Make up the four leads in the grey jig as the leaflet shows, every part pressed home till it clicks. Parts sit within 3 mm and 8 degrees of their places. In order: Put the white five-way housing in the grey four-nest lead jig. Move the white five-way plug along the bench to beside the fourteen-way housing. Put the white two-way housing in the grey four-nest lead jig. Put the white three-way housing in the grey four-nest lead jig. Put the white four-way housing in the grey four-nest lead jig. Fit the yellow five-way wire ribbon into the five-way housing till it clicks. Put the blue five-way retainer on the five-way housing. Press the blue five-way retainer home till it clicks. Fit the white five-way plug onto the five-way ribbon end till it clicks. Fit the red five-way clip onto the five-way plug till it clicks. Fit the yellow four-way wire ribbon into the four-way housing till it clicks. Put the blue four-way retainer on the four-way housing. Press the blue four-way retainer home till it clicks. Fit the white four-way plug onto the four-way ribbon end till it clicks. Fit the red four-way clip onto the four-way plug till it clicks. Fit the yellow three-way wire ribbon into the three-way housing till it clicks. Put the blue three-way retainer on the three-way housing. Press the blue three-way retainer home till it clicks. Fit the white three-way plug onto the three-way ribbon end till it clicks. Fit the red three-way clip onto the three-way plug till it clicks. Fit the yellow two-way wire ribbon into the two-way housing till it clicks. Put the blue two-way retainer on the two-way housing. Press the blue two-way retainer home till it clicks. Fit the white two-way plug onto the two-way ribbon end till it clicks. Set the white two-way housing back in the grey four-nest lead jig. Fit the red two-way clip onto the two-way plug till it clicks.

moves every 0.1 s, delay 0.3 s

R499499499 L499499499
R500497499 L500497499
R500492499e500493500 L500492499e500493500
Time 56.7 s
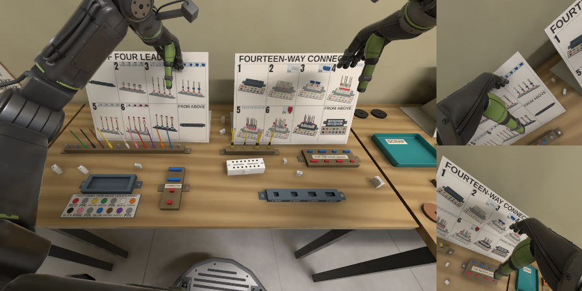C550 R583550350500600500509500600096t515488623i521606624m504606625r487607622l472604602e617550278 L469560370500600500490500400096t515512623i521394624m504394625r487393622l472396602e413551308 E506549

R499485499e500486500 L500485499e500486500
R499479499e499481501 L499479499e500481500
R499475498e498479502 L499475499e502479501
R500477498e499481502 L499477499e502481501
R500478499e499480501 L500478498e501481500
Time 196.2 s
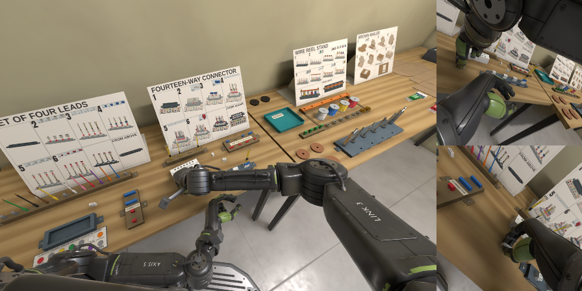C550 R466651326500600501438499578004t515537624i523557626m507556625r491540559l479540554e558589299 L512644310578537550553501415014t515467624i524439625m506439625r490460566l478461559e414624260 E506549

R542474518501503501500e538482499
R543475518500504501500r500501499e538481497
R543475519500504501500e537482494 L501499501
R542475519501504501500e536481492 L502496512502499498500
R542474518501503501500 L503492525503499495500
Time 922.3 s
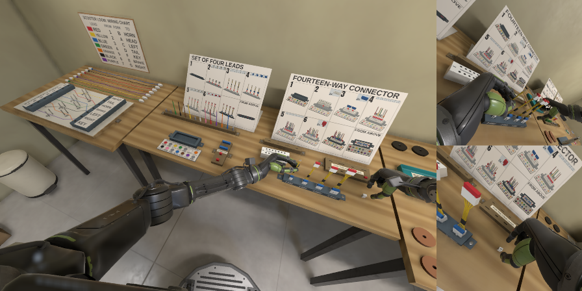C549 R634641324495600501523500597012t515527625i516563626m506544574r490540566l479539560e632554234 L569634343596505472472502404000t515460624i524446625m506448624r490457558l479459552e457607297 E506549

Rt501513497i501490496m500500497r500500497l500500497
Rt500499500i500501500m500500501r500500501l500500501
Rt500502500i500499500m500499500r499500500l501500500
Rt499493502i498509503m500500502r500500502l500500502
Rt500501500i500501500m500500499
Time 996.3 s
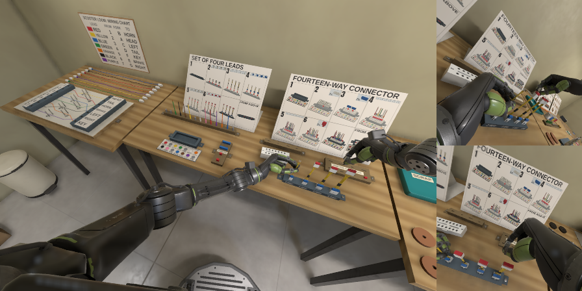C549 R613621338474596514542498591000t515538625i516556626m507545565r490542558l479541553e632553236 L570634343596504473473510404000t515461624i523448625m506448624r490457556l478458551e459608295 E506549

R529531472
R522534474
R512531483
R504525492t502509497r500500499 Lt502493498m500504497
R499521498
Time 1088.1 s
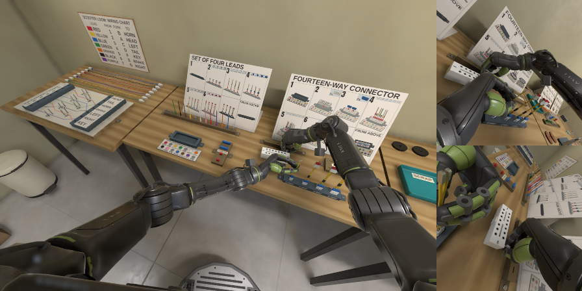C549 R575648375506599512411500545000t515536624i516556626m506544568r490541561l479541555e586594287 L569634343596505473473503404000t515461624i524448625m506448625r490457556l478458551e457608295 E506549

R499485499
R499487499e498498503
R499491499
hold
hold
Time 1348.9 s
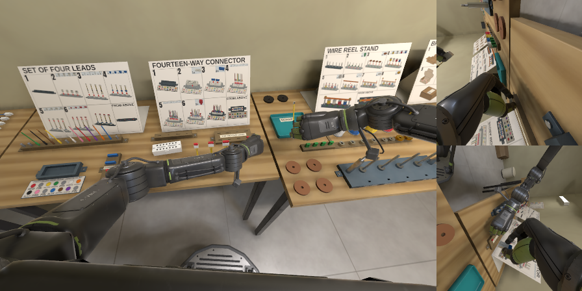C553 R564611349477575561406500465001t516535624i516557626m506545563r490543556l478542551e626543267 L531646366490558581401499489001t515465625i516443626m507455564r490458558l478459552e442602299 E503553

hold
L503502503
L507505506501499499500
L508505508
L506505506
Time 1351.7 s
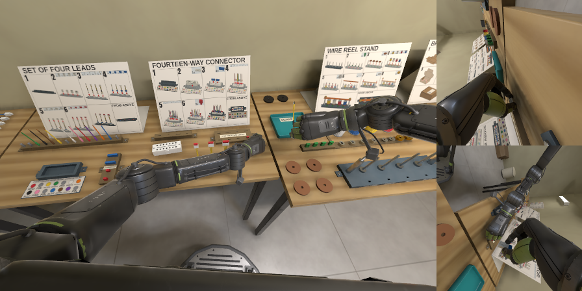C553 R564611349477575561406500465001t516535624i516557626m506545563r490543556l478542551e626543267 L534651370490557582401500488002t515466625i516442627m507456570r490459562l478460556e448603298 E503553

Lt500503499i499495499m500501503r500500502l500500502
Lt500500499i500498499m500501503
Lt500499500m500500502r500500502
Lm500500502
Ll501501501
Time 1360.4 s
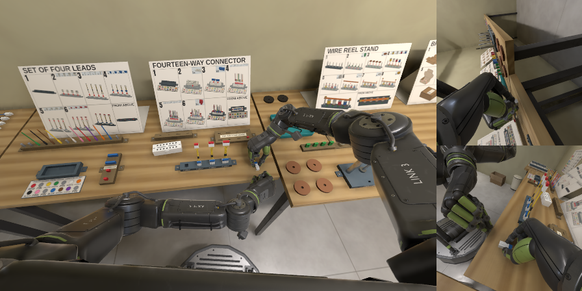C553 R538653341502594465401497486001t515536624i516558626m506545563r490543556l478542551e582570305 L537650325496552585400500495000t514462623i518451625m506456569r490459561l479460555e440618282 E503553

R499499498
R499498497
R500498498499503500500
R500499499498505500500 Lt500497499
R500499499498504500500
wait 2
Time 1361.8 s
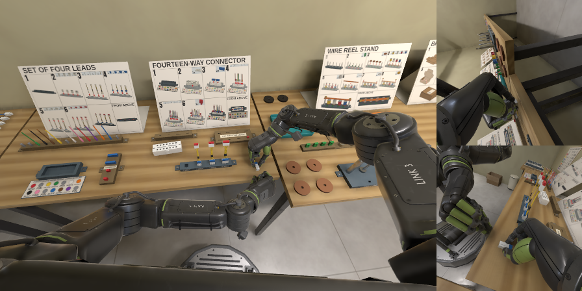C553 R538652340500593464400496491001t514535624i516557626m506545563r490543556l478542551e584569304 L537650325496552585400500495000t514462624i518451625m506456569r490459561l479460555e440618282 E503553

hold
hold
hold
hold
R499499499500502499500
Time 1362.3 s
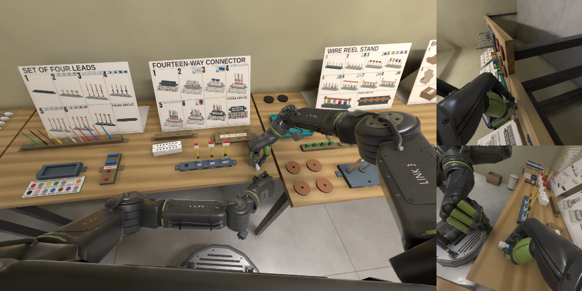C553 R538652340500593464400496491001t515535624i517557626m506545563r490543556l478542551e584569304 L537650325496552585400500495000t514462624i518451625m506456569r490459561l479460555e440618282 E503553

R500499499500504499500
R500498499500504500500
R500498499500504500500
hold
hold
hold
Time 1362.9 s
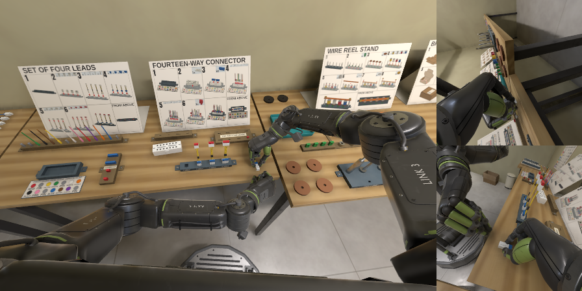C553 R538652340498593464400497496001t515535624i517557626m506545563r490543556l478542551e586568304 L537650325496552585400500495000t514462624i518451625m506456569r490459561l479460555e440618282 E503553

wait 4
R497498500
R496498500
Rt504516495
hold
hold
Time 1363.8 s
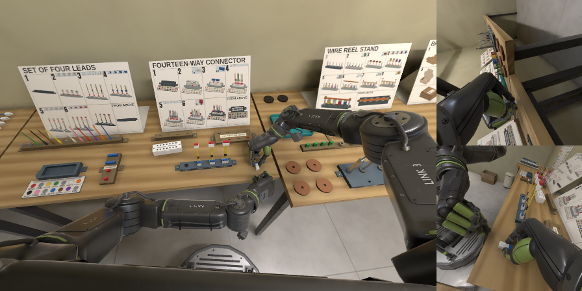C553 R538652341498593464400497498001t515535624i517557626m506545563r490543556l478542551e586568304 L537650325496552585400500495000t514462624i518451625m506456569r490459561l479460555e440618282 E503553

hold
hold
hold
hold
R499499499501495500500
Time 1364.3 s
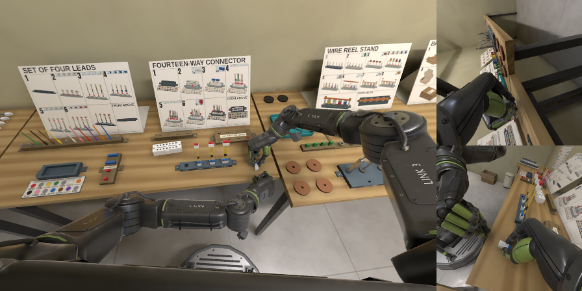C553 R538652341498593464400497498001t517535624i517557626m506545563r490543556l478542551e586568304 L537650325496552585400500495000t514462624i518451625m506456569r490459561l479460555e440618282 E503553

R500499499501491500500
R499499500500493500500t501516494
hold
Lt500496499
hold
hold
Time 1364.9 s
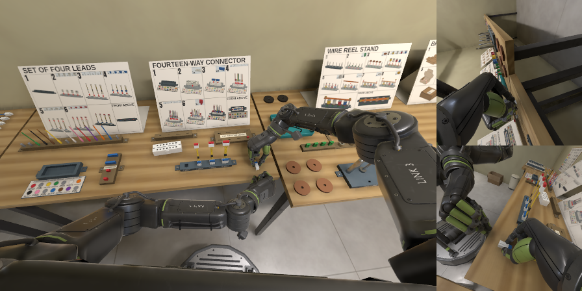C553 R538652341501593464401497489001t517535624i517557626m506545563r490543556l478542551e583569305 L537650325496552585400500495000t514462624i518451625m506456569r490459561l479460555e440618282 E503553

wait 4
R498499499
hold
R498499499
hold
hold
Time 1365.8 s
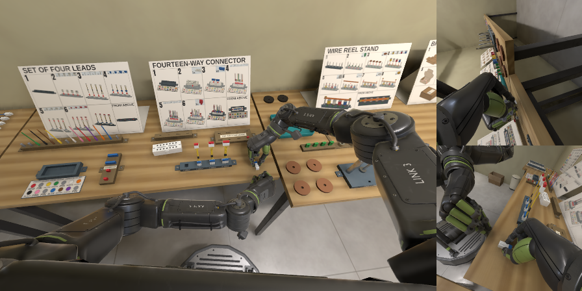C553 R538652341501593464401497489001t516535624i517557626m506545563r490543556l478542551e582569305 L537650325496552585400500495000t514462624i518451625m506456569r490459561l479460555e440618282 E503553

hold
hold
R499498500
R498498501
R498498501
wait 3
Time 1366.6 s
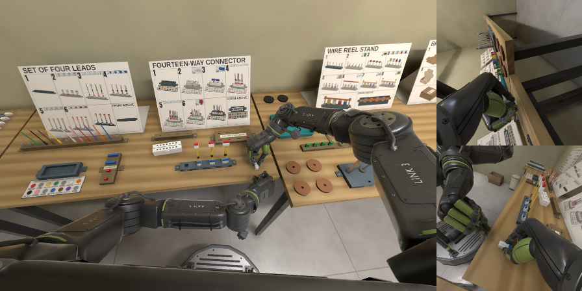C553 R537652342501593464401497489001t516535624i517557626m506545563r490543556l478542551e581569305 L537650325496552585400500495000t514462624i518451625m506456569r490459561l479460555e440618282 E503553

hold
R501499499
hold
hold
hold
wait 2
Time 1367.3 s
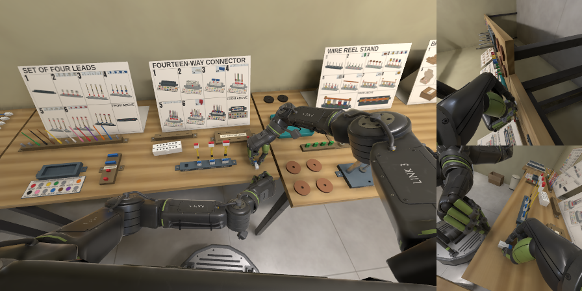C553 R538652342501593464401497489001t516535624i517557626m506545563r490543556l478542551e581570305 L537650325496552585400500495000t514462624i518451625m506456569r490459561l479460555e440618282 E503553

hold
R499498500
R499498502 Li500499500
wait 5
R500499499
R500500499
hold
hold
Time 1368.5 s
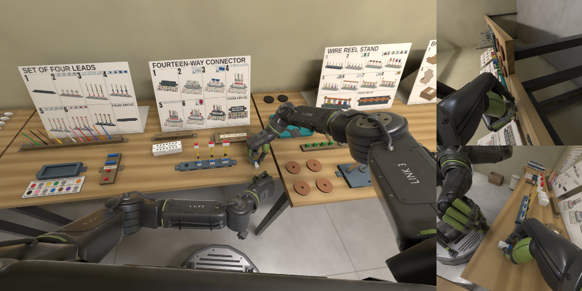C553 R537652342501593464401497489001t516535624i517557626m506545563r490543556l478542551e580570305 L537650325496552585400500495000t514462624i518451625m506456569r490459561l479460555e440618282 E503553

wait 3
R499499498
R498499498
R499498498
hold
hold
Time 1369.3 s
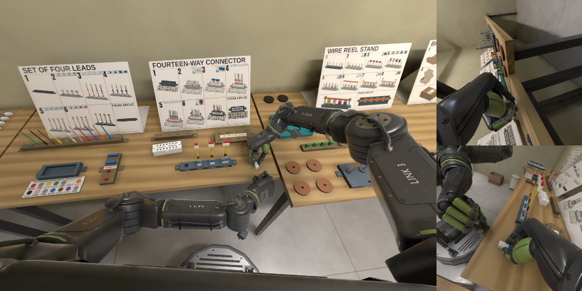C553 R537652342501593464401497489001t516535624i517557626m506545563r490543556l478542551e581570305 L537650325496552585400500495000t514462624i518451625m506456569r490459561l479460555e440618282 E503553

R499499499
Li500498500
hold
hold
R499499500
R499499501
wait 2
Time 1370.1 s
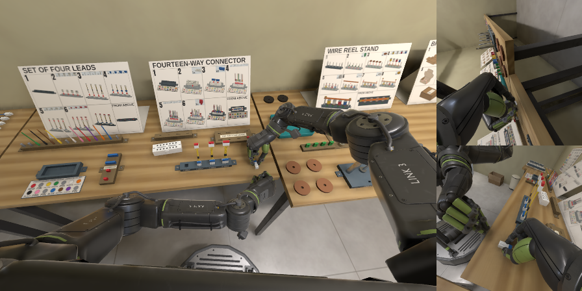C553 R537652342501593464401497489001t516535624i517557626m506545563r490543556l478542551e581570305 L537650325496552585400500495000t514462624i518451625m506456569r490459561l479460555e440618282 E503553

hold
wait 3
R499498498
hold
R500499498
Lt500497498
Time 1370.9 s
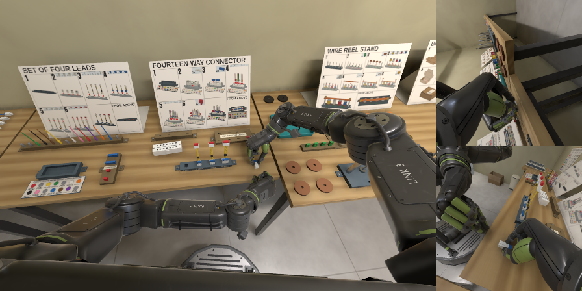C553 R537652343501593464401497489001t516535624i517557626m506545563r490543556l478542551e580570305 L537650325496552585400500495000t514462624i518451625m506456569r490459561l479460555e440618282 E503553

hold
hold
Lt500497499
hold
hold
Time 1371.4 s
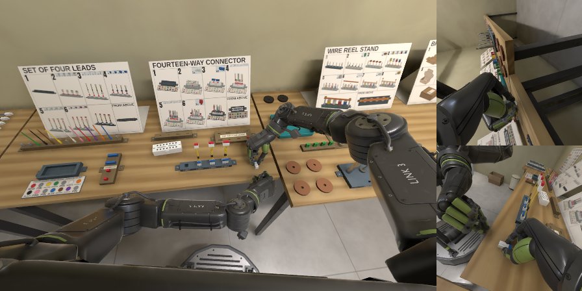C553 R537652342501593464401497489001t516535624i517557626m506545563r490543556l478542551e580570305 L537650325496552585400500495000t514462623i518451625m506456569r490459561l479460555e440618282 E503553

hold
Li500498500
R499499499499500500500
Li500498500
R499499499499500500500 Lt500496499i500498500
R499499499 Li500498500
Li500498500
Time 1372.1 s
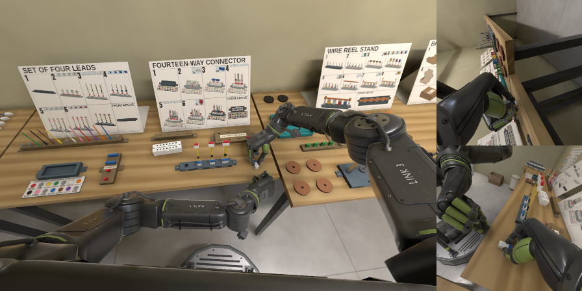C553 R537652342501593463401497489001t516535624i517557626m506545563r490543556l478542551e580571305 L537650325496552585400500495000t514463623i518451625m506456569r490459561l479460555e440618282 E503553

Li500498500
R499499498 Li500498500
R499499497 Li500498500
Li500498500
Li500498500
Li500498500
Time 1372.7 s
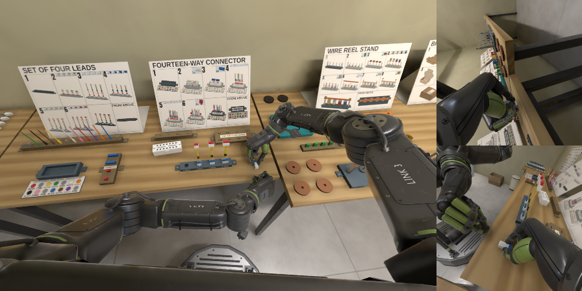C553 R537652342501593463401496489001t516535624i517557626m506545563r490543556l478542551e580571305 L537650325496552585400500495000t514462623i518451625m506456569r490459561l479460555e440618282 E503553

Li500498500
Li500498500
Li500498500
Li500498500
Li500498500
Li500498500
Li500498500
R500499499499500499500 Li500498500
Li500498500
R499499499499500500500 Li500498500
R499498499 Li500498500
Li500498500
Li500498500
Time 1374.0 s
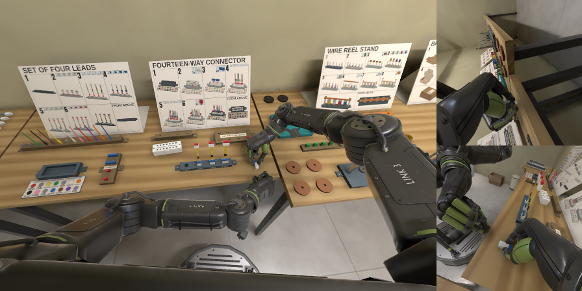C553 R538652342502592462401497489001t516535624i517557626m506545563r490543556l478542551e579571305 L537650325496552585400500495000t514462623i519451625m506456569r490459561l479460555e440618282 E503553

Li500498500
Li500498500
Li500498500
Li500498500
Li500498500
R499499499 Li500498500
R499500500 Li500498500
Li500498500
Li500498500
Li500498500
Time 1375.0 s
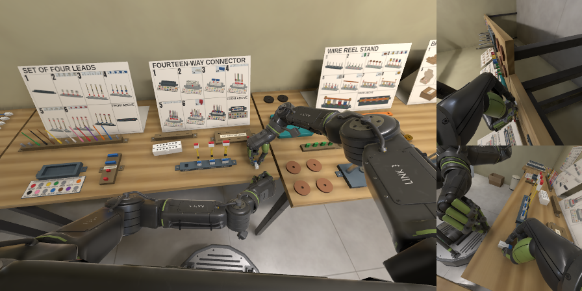C553 R538652342501592461401497489001t516535624i517557626m506545563r490543556l478542551e578572306 L537650325496552585400500495000t514462623i519451625m506456569r490459561l479460555e440618282 E503553

Li500498500
Li500498500
Li500498500
Li500498500
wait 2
R500497499498500499500
R499497499496500499500
hold
R499498498499500500500
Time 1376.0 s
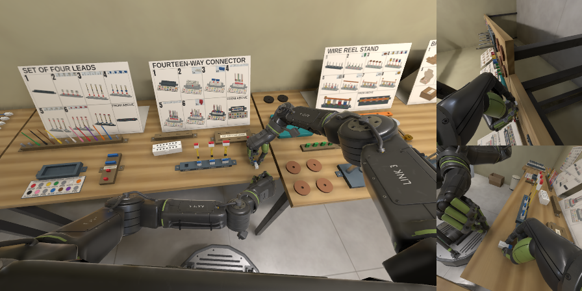C553 R538652343501592461401497489001t516535624i517557626m506545563r490543556l478542551e578572306 L537650325496552585400500495000t514462623i519451625m506456569r490459561l479460555e440618282 E503553

hold
hold
hold
Lt501496499
hold
R499499499
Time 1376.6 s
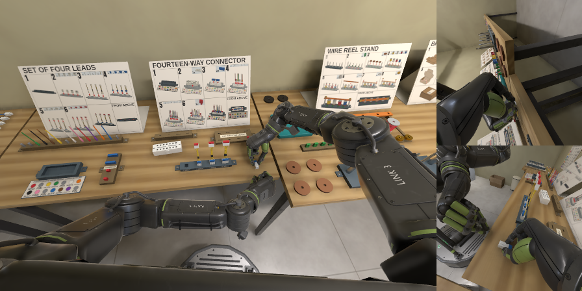C553 R538652342502591458401497489001t516535624i517557626m506545563r490543556l478542551e575573306 L537650325496552585400500495000t514462623i519451625m506456569r490459561l479460555e440618282 E503553

Lt500496499i499499500
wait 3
R499499499 Li500498500
hold
hold
Li500498500
R499499498 Li500498500
Li500498500
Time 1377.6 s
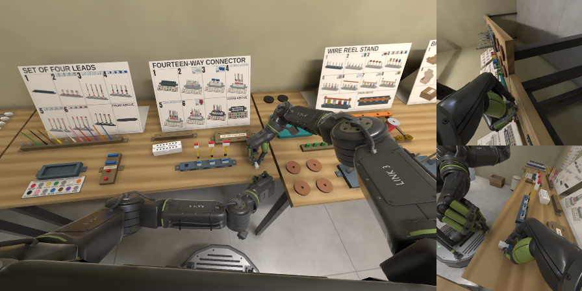C553 R537652343502591458401497489001t516535624i517557626m506545563r490543556l478542551e575574306 L537650325496552585400500495000t514462623i518451625m506456569r490459561l479460555e440618282 E503553

Li500498500
Li500498500
Li500498500
Li500498500
Li500498500
Li500498500
Li500498500
Li500498500
Li500498500
Li500498500
Lt500497499i500498500
hold
hold
R500499499
R500499500
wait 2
Rt501515495i502483493
hold
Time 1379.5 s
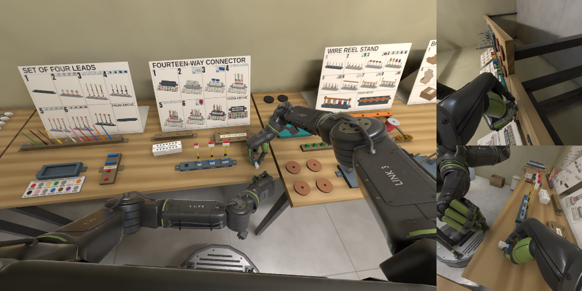C553 R538652343502591458401497489001t516535624i517557626m506545563r490543556l478542551e574574306 L537650325496552585400500495000t514462623i518451625m506456569r490459561l479460555e440618282 E503553

hold
hold
hold
hold
R499498500
hold
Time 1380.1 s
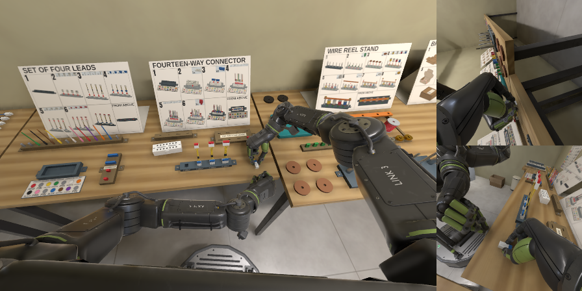C553 R538652343502591458401497489001t515535624i516557626m506545563r490543556l478542551e574574306 L537650325496552585400500495000t514462623i518451625m506456569r490459561l479460555e440618282 E503553

hold
R499499499
Li500498500
hold
hold
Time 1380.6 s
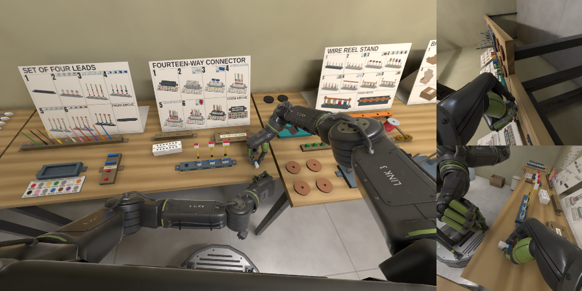C553 R538652343502591458401497489001t515535624i516557626m506545563r490543556l478542551e574574306 L537650325496552585400500495000t514462623i518451625m506456569r490459561l479460555e440618282 E503553

L502501506501500500500
L505503512502500500500i500498500
L507504515502500500500i500498500
L506503514502500500500i500498500
L504502512i500498500
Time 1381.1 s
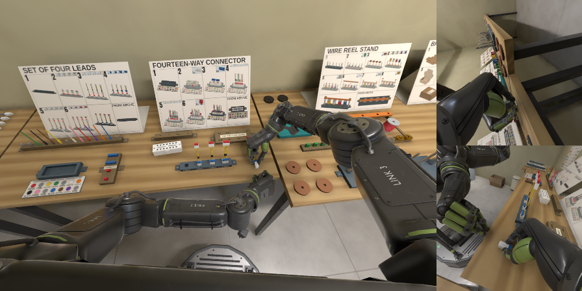C553 R538652343502591458401497489001t515535624i516557626m506545563r490543556l478542551e574574306 L538651327495551586400500494000t514462623i519451625m506456569r490459561l479460555e440618283 E503553

L502501510501500500500i500498500
L500501508i500498500
L498500506i500498500
Li500498500
Li500498500
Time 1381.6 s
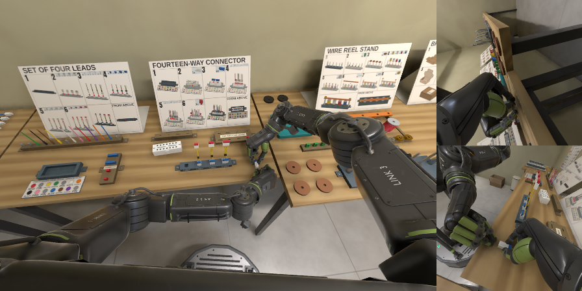C553 R537652343502591458401497489001t515535624i516557626m506545563r490543556l478542551e574574306 L540653335495549587400500494000t514462623i519451625m506456569r490459561l479460555e444617285 E503553

Li500498500
Li500498500
Li500498500
Li500498500
Li500498500
Li500498500
Li500498500
L500499500500498500500i500498500
L500499501500496500500i500498500
L500499501500495500500i500498500
L500498501500495500500
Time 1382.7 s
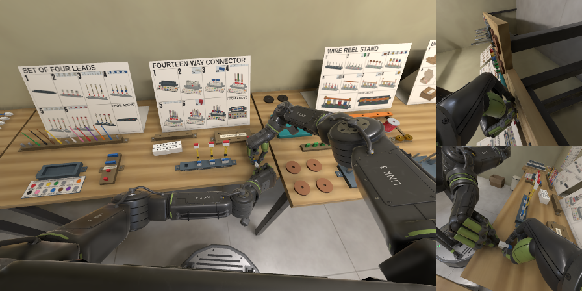C553 R538652343502591458401497489001t515535624i516557626m506545563r490543556l478542551e574574306 L540653335494549587400500493000t514462623i519451625m506456569r490459561l479460555e444617285 E503553

hold
hold
hold
R499499499
hold
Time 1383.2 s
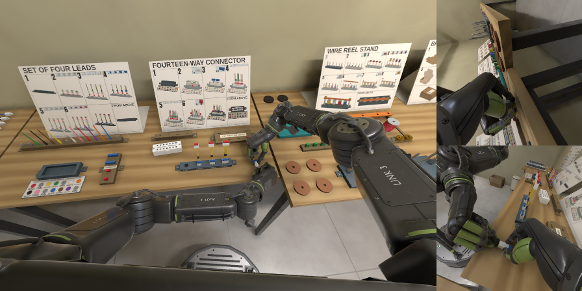C553 R537652343502591458401497489001t515535624i516557626m506545563r490543556l478542551e574574306 L540652336489549586401500487000t514462623i519451625m506456569r490459561l479460555e447618283 E503553

hold
L499499501
Li500498500
L499499501t500494498i500500499
Lt501488495i501507496m500500499l500500499
Lt501484494i502511494m500500497r500499498l500499498
L499499501t501488495i501506496r500500497
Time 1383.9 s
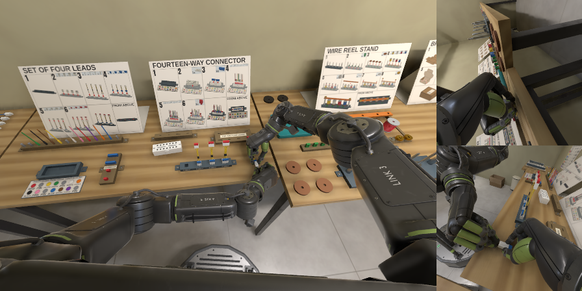C553 R538652343502591458401497489001t515535624i516557626m506545563r490543556l478542551e574574306 L540652336489549586401500487000t514462623i519451625m506456569r490459561l479460555e447618283 E503553

Lt500498499i498496500m500500497r500499497l500499498
Lt501504501i495494502m500499498r499499498
Li497497501m500499500r499499500l501500500
Lt501510502i498495501m500501510r500502509l501502507
Lt501510502i499496501
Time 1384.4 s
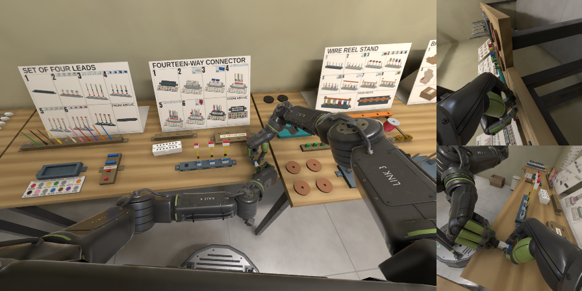C553 R537652343502591458401497489001t515535624i516557626m506545563r490543556l478542551e573575306 L540652336489549586401500487000t512456621i521449625m506456565r490458558l478459553e447618284 E503553

Lt501508502i499498501
Li500501500
Lt501504502i500503500
Lt501506501
Lt501497499i500508497m500500499r500499499l500500499
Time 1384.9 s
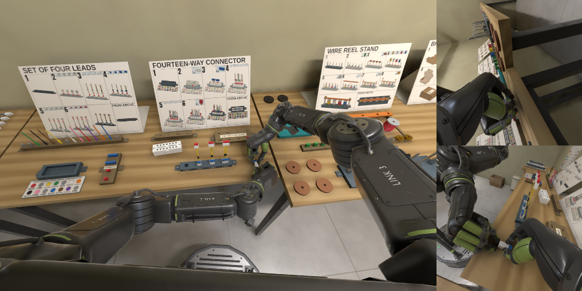C553 R537652343502591458401497489001t515535624i516557626m506545563r490543556l478542551e574575306 L540652336489549586401500487000t514464622i518444627m506457574r490460566l479461559e447618284 E503553

L500499498t502488496i502515494m500500497r500500497l500500497
L500499496t502483495i502516492
L500499495t501489497i501510496m500500497r500500497l501500497
Lt500499500i499500500m500500497r500500497l501499498
Lt501503501i500497501m500500497r500500497l501499498
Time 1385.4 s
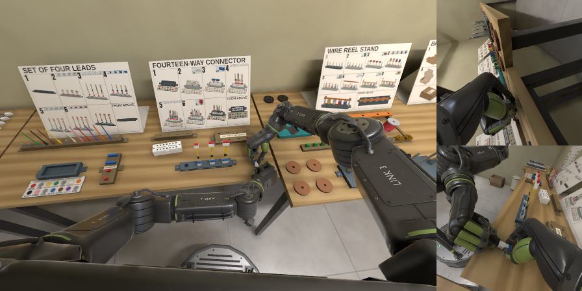C553 R538652343502591458401497489001t515535624i516557626m506545563r490543556l478542551e574574306 L540653336489549586401500487000t515463622i519454623m506457572r490460564l479461557e447618283 E503553

Lm500500497r500500497l500499498
Li499499500m500500497r500499498
Lt501495499i500505498m500500499r499498500l499500500
Lt501488496i501511495m500499499r499498499
Lt501487495i502513494m500499498r500499498l500499499
Lt499500501i499496502m500500507r500501507l501501506
